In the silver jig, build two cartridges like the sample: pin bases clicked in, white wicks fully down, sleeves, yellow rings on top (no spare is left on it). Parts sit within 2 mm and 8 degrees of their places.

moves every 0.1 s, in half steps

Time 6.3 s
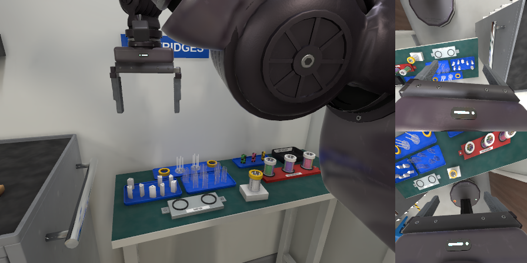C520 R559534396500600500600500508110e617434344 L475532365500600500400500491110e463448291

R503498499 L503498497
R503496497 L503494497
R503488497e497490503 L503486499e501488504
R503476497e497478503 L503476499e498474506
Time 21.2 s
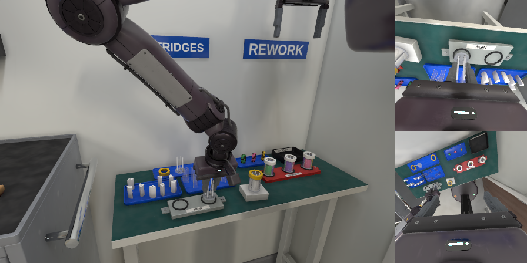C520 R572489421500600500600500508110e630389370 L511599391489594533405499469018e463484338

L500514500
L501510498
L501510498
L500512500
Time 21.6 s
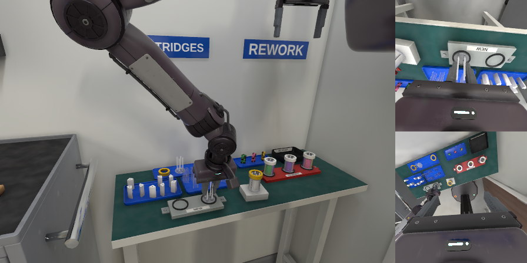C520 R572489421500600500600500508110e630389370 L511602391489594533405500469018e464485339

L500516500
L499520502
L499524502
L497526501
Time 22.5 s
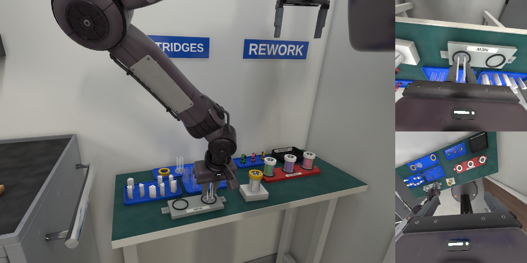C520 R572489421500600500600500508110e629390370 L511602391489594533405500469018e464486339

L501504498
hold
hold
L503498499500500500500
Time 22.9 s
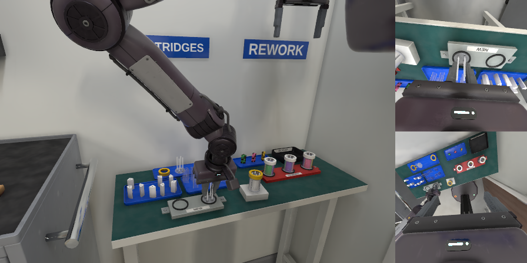C520 R572489421500600500600500508110e630389370 L511602391489594533405500469018e464486339

hold
hold
hold
L503498499500500500512
hold
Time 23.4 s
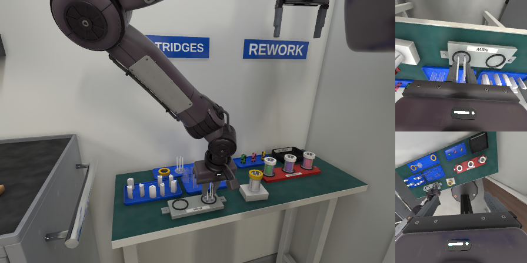C520 R572489421500600500600500508110e630389370 L511602391489594533405500469018e464486338

hold
hold
hold
hold
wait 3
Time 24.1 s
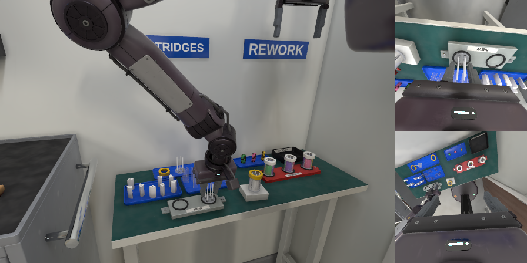C520 R572489421500600500600500508110e630389370 L511602391489594533405500469030e464486338

L501482498
L500460500
L496434505
L491422514498498499500
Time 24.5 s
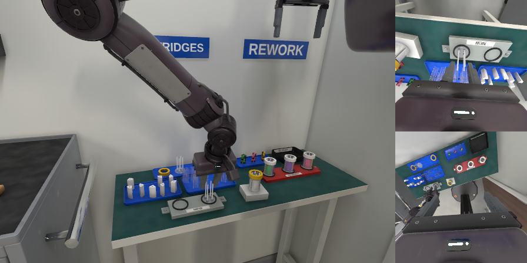C520 R572489422500600500600500508110e630389370 L510594392489594533405500469030e462481336

L476446543494492498500
L460480573492486498500
L452496586492484498500
L450498587492484498500e517514547
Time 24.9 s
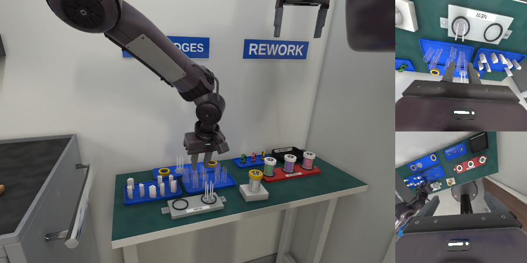C520 R572489421500600500600500508110e630389370 L502587406488595528408500461030e462480340

L452498586492484498500e521514553
L453496584492484498500
L455496578493486496500
L458498575495486496500
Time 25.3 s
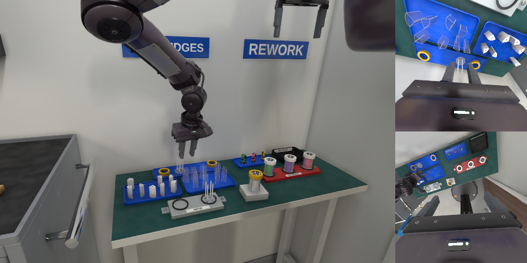C520 R572489422500600500600500508110e630389369 L491587425488597521413500450030e467483351

L466508561496488499500
L476518543496492499500
L488522524
L498518508
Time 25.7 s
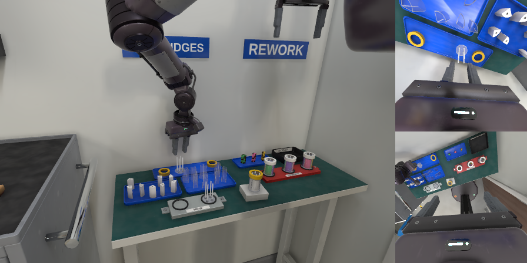C520 R572489422500600500600500508110e630389369 L485590436489598517417500445030e473487360

L501510498
hold
hold
hold
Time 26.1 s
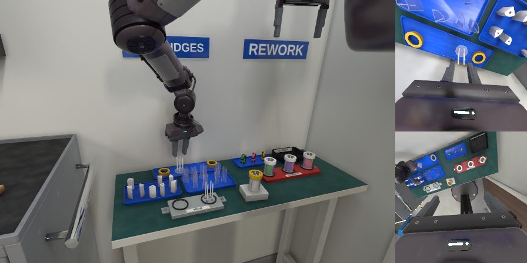C520 R572489421500600500600500508110e630389369 L485592436488598517417500445030e474488360

hold
L503516499
L503536497
L501544496
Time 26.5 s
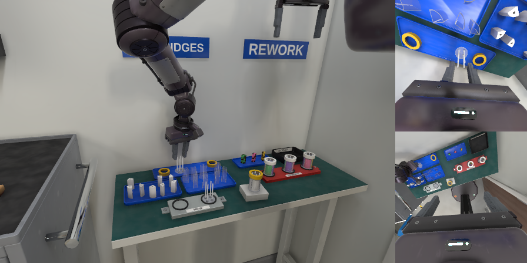C520 R572489422500600500600500508110e630389369 L485596436488598517417500445030e475489361

L501542496
L503532497
L503518499
L503506497
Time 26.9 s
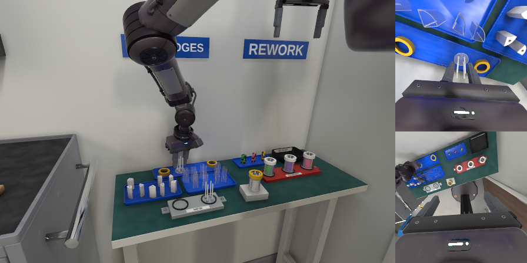C520 R572489422500600500600500508110e630389369 L485604436488598517416500445030e479493362

L501500496
hold
L501498498500500500494
hold
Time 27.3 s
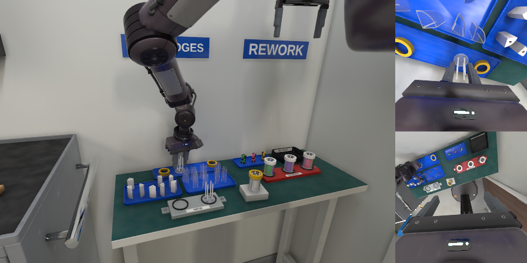C520 R572489421500600500600500508110e630389369 L484604435488598517417500445030e479493362

L503496499
L503496499500500500494e503496509
L501496498500500500494
L501496498502500501494
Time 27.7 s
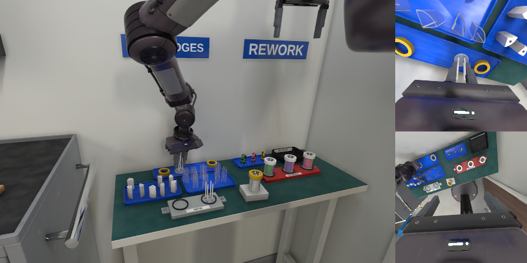C520 R572489422500600500600500508110e630389369 L484604436488598517416500445018e479492363

L503498497502500501494
hold
hold
hold
hold
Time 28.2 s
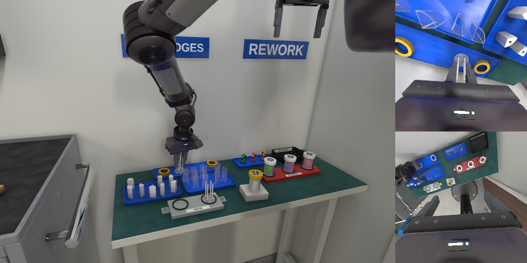C520 R572489421500600500600500508110e630389369 L485604435488598518416500445018e479493362

L503478499
L501456496
L502434488
L504422474
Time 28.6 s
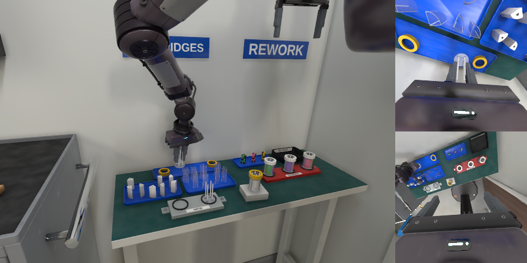C520 R572489422500600500600500508110e630389369 L485596435488598518416500445018e474489359

L505432449498506499500
L507456423498512499500
L510480409500514500500e460464441
L512494403500516500500e465464443
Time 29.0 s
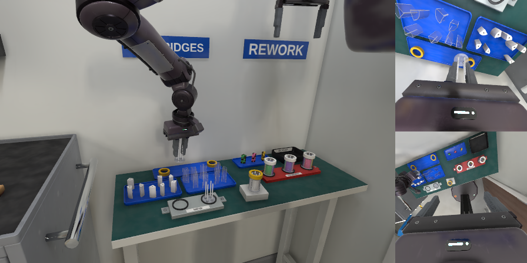C520 R572489421500600500600500508110e630389369 L486585420490598519413500451018e464480347

L512498401500516500500
L510500402500514500500
L509502404500514500500
L511508405500514500500
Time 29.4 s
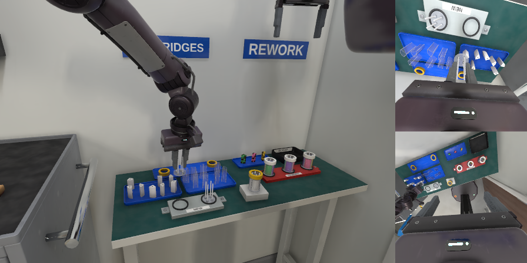C520 R572489421500600500600500508110e630389369 L488585398492598520408500462018e459472334

L511524419500514500500
L507542437500510500500
L503548463
L503546482500502500500
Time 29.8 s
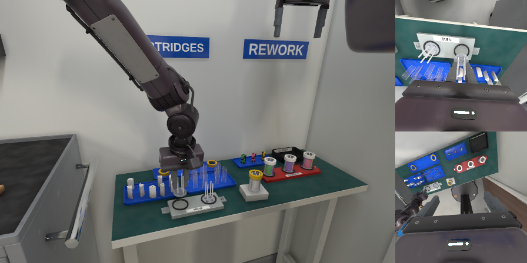C520 R572489421500600500600500508110e630389369 L489594384493598520405500468018e458471329

L502532492
L503518497
L503506499
hold
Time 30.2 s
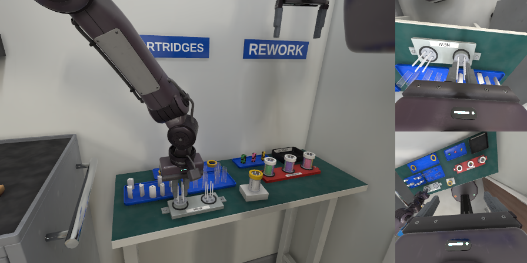C520 R572489422500600500600500508110e630389369 L489599384493598520405500469018e459474330

L501498498
hold
hold
hold
L503498499
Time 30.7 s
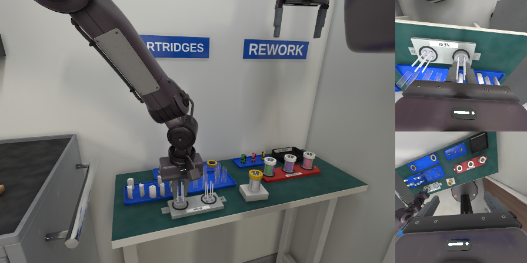C520 R572489422500600500600500508110e630389369 L489599384493598520405500469018e459474330

hold
L503500499
L503506499
L503512499
L503512499
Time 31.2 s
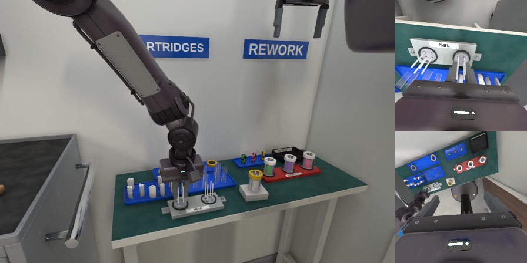C520 R572489421500600500600500508110e630389369 L489600384493598520405500469018e459476331

L503510499
L503510499
L503510499
L500516500
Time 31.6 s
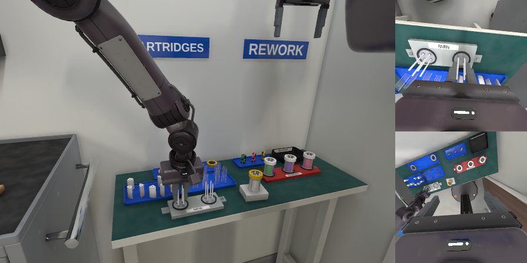C520 R572489421500600500600500508110e630389370 L489602384493598520405500469018e460477331

L500520500
L502522501
L502524501
hold
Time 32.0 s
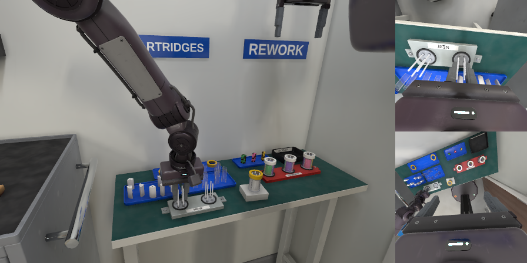C520 R572489421500600500600500508110e630390370 L489602384493598521405500469018e460477332

hold
L502518501
L503512499
L503508499
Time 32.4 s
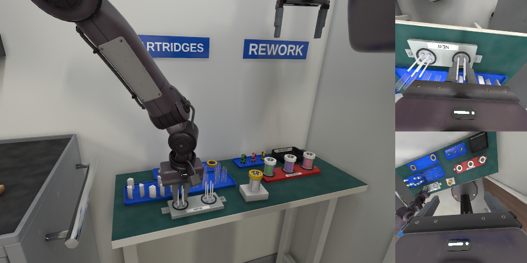C520 R572489421500600500600500508110e630390370 L489602384493598521405500469018e460477331

L503504499
hold
L503504499
hold
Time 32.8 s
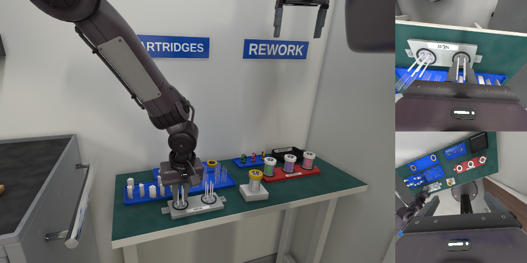C520 R572489421500600500600500508110e630390370 L489602384493598521405500469018e460477331

hold
L503498499500500500500
hold
hold
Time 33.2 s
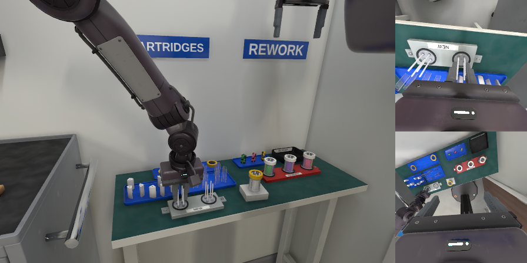C520 R572489422500600500600500508110e630390370 L489602384493598521405500469018e460477331

hold
L503498499500500500512
hold
hold
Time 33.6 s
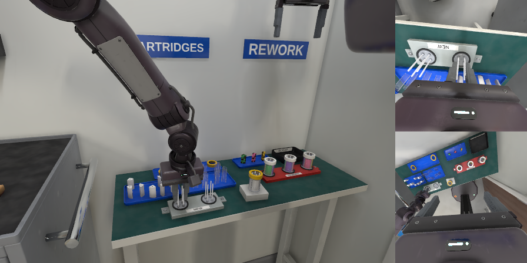C520 R572489421500600500600500508110e630389369 L489602384493598521405500469018e460477331

hold
hold
hold
hold
hold
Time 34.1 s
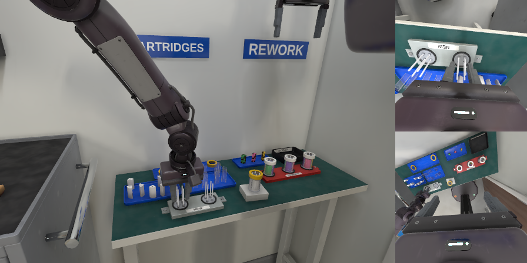C520 R572489422500600500600500508110e630389369 L490602384493598521405500469030e460477331

L501482498
L501462498500500500497
L501436503
L499424510496498499500
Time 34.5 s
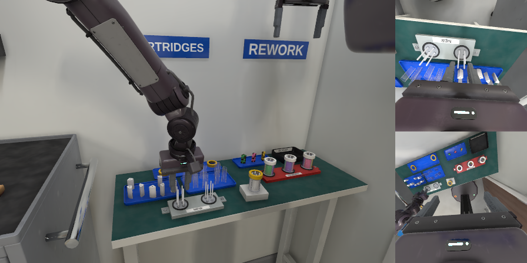C520 R572489421500600500600500508110e630389369 L489592385493598521405500469030e458471329

L486446538487488496500
L475482566478478491500
L474508576474476490500
L479522567476478490500
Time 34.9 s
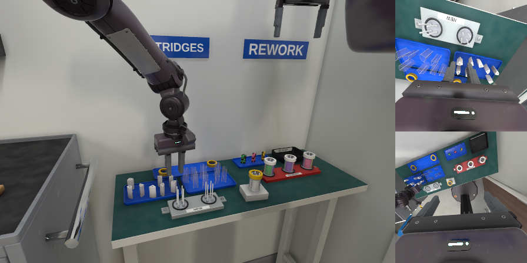C520 R572489422500600500600500508110e630390369 L484589399498600504411500455027e460476337

L487534542487486494500
L495538517
L500532500
L501520496
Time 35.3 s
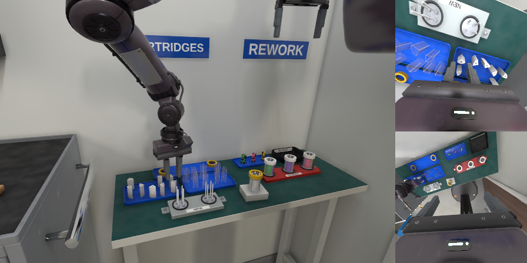C520 R572489421500600500600500508110e630389369 L482597403500600500413500451027e464483344

L503508499500500500500
L502502501
hold
hold
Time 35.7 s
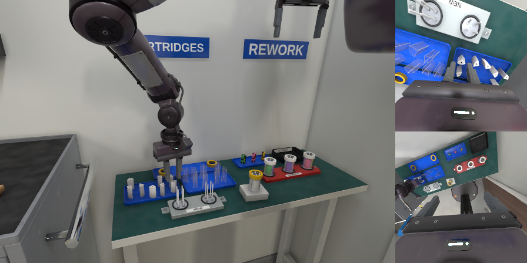C520 R572489422500600500600500508110e630389369 L482598403500600500413500451027e465484345

hold
hold
hold
hold
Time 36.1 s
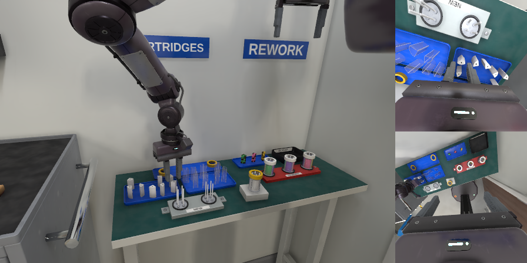C520 R572489421500600500600500508110e630389369 L482598403500600500413500451027e465484345

L503516499
L503534499
L501534496e514516517
L501524496
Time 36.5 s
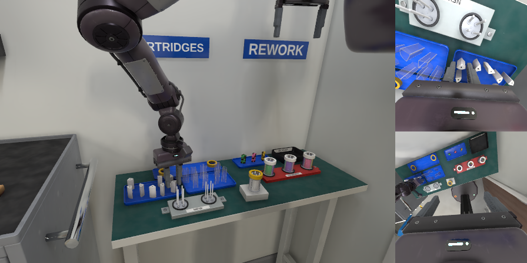C520 R572489422500600500600500508110e630389369 L482604403500600500413500451027e467486347

L501510498
hold
hold
L503498497499500502497
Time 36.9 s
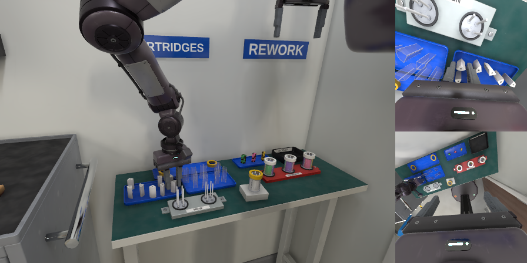C520 R572489421500600500600500508110e630389369 L482605403500600500413500451027e467487347

L503498499499500502496
L503498499
L501498498
L501498498500500500497
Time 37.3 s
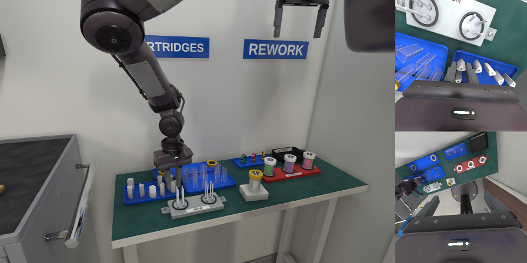C520 R572489422500600500600500508110e630389369 L482605403500600500413500451021e467487347

hold
L503498499502500501497
hold
L501498496500500500500
L503498497500500500496
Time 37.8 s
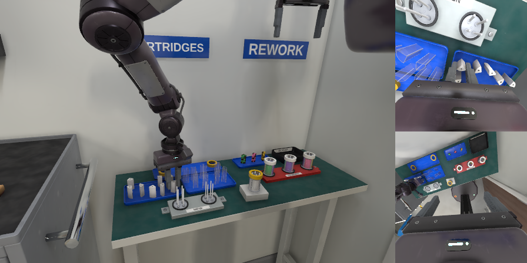C520 R572489421500600500600500508110e630389369 L482605403500600500413500451020e467487347

L503498499500500500508
hold
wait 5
L501478498
L501454498
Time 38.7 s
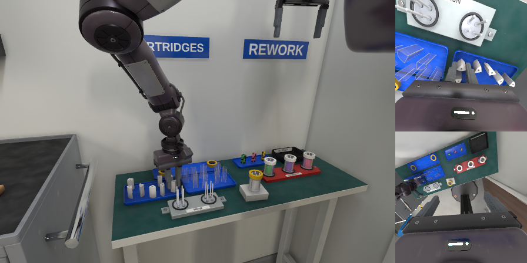C520 R572489422500600500600500508110e630389369 L482604403500600500413500451020e467486346

L503434497
L504424495
L507434490
L512450483500506500500
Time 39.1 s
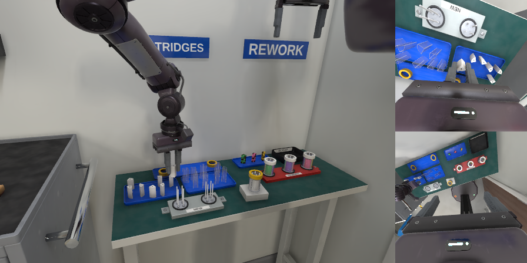C520 R572489421500600500600500508110e630389369 L483589402500600501413500451020e462479342

L513466479500530500500
L513478477498552499500
L518488470498562499500
L519494466500564500500
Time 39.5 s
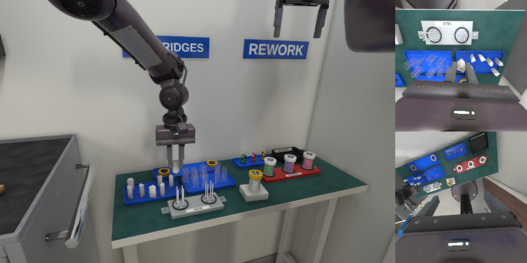C520 R572489422500600500600500508110e630389369 L486584397500600500401500483020e460475339

L520496462499564502500
L523498461500562500500
L522502465500560500500
L518506470500556500500
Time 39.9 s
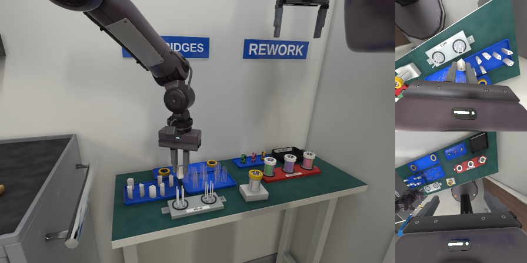C520 R572489421500600500600500508110e630389369 L490584389500600500405500531020e459472335

L512514481500534500500
L505518489
L504510495
hold
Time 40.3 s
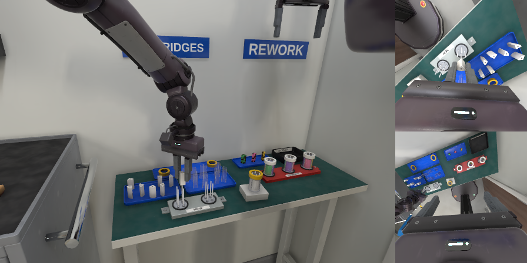C520 R572489422500600500600500508110e630389369 L491587386500600500411500545020e459473335

L503498499
hold
hold
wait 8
L501502498
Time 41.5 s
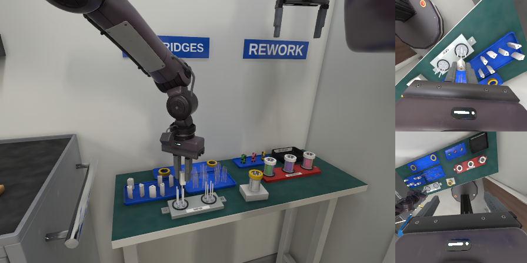C520 R572489421500600500600500508110e630389369 L492587386500600500411500545020e459473335

L501506498
L503508497
L503508497
L503508499e503502511
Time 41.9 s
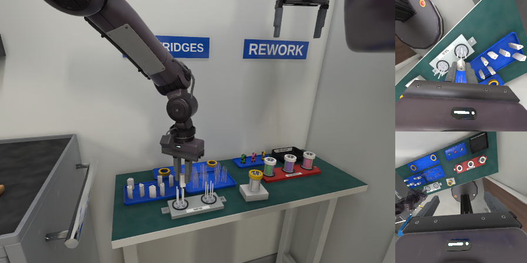C520 R572489422500600500600500508110e630389369 L491589386500600500410500545020e459474336

L501508498
L501508498
L501510498
L503510499499502502500
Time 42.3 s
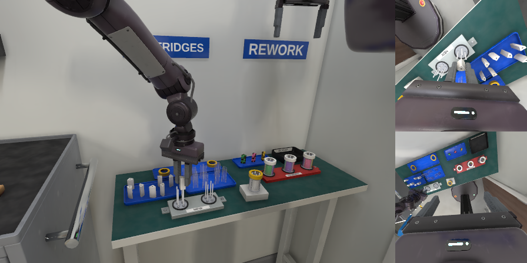C520 R572489421500600500600500508110e630389370 L491591386500600500410500545020e460475337

L503508499
L501508498
L501510498
L501510498
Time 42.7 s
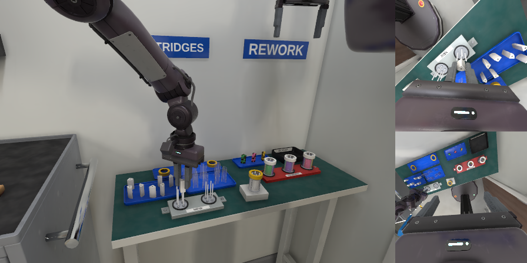C520 R572489421500600500600500508110e630389370 L491593386499600500411500545020e460476338

L501508498
L501508498
L501510498
L501510498
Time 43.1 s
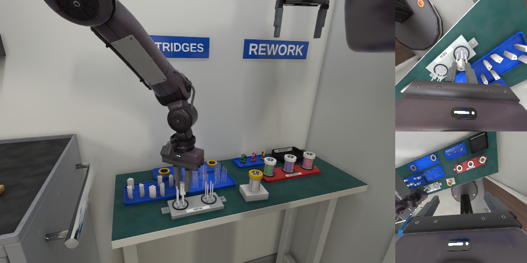C520 R572489422500600500600500508110e630389370 L491596386499600499411500545020e461477338

L501510498
L501510498
L501510498
L501508498
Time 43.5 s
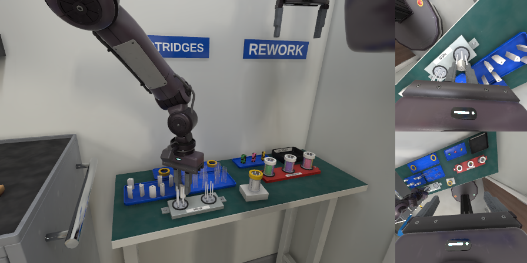C520 R572489421500600500600500508110e630389370 L491598386499600499411500545020e461479339

L501508498
L501510498
L501510498
L501510498
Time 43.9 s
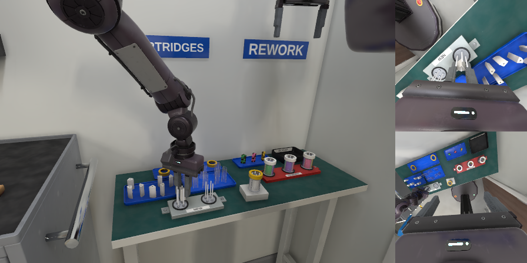C520 R572489421500600500600500508110e630389370 L491600386499600500411500545020e462480339

L501510498
L501510498
L501506498
L501502498
